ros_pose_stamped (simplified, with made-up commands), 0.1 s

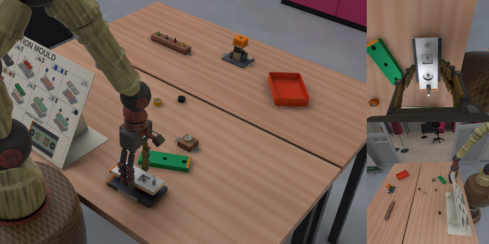R 372 -63 63, 0 -1 -100, -95 -32 0, 71. Base. Camera -245 -981 1100, 52 60 -61, 78 -62 5
pose: {position: {x: 0.3717, y: -0.0627, z: 0.0626}, orientation: {x: 0.813, y: -0.583, z: 0.003, w: 0.002}}
gripper: {position: 0.0712}
base: {forward: 0.0000, left: 0.0000, turn_left: 0.000}

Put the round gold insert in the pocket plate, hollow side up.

pose: {position: {x: 0.3719, y: -0.0625, z: 0.0773}, orientation: {x: 0.813, y: -0.582, z: 0.003, w: 0.002}}
base: {forward: 0.0002, left: 0.0002, turn_left: 0.000}
